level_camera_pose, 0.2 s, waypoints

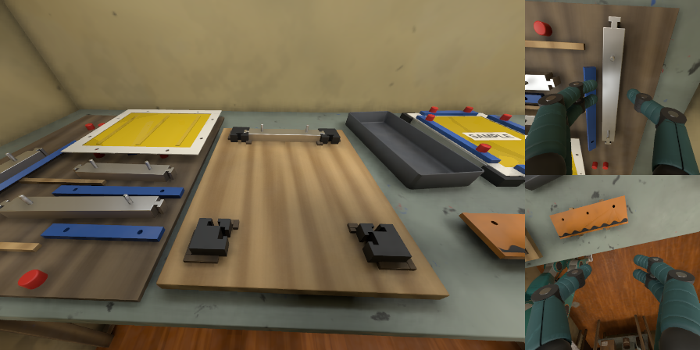R 468 48 50, 0 100 0, 98 0 -19, 59, tips 0 -39 146, 12 38 147, -12 38 147. L -524 184 181, 4 100 0, -100 4 4, 42, tips 0 30 146, 12 -29 147, -12 -29 147. Base. Head 12 41. Camera 247, 0 66 75, 100 0 0
R617512263500600500598500481059t500500500i500500500m500500500 L369546295504600500400504504042t500500500i500500500m500500500 B500500500 E500500

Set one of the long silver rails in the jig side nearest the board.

R617512263500600500598500481060t500499500i500501500m500501500 L369547295504600500400504504042
